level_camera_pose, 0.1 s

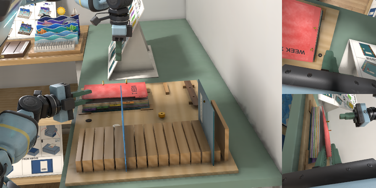R -202 572 1386, 75 8 66, -2 -99 14, 14. L -107 510 1574, -9 100 -1, -6 0 100, 0. Base. Camera 628, -2 38 92, 100 5 0
R450643596575508566498401514014 L473627644491600499494500600000 B500500500

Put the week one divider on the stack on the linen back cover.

R447643592575508566498401514014
